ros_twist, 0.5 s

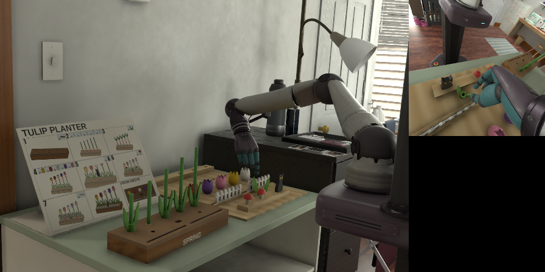R 505 -156 97, -19 -17 -97, -66 75 0, 4, tips 15 33 125, 16 61 125, 6 43 74, -10 40 66, -22 39 60. Base. Camera -331 1245 495, 60 -78 -17, -79 -61 5

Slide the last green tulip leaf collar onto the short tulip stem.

twist: {linear: {x: 0.003, y: 0.002, z: -0.070}, angular: {x: 0.00, y: 0.00, z: 0.00}}
gripper: {position: 0.005}
thumb: {thumb_x: 0.000, thumb_y: 0.000, thumb_z: 0.000}
index: {index_x: 0.000, index_y: 0.000, index_z: 0.000}
middle: {middle_x: 0.000, middle_y: 0.000, middle_z: 0.000}
ring: {ring_x: 0.000, ring_y: 0.000, ring_z: 0.000}
little: {little_x: 0.000, little_y: 0.000, little_z: 0.000}
cmd_vel: {linear: {x: 0.000, y: 0.000}, angular: {z: 0.000}}
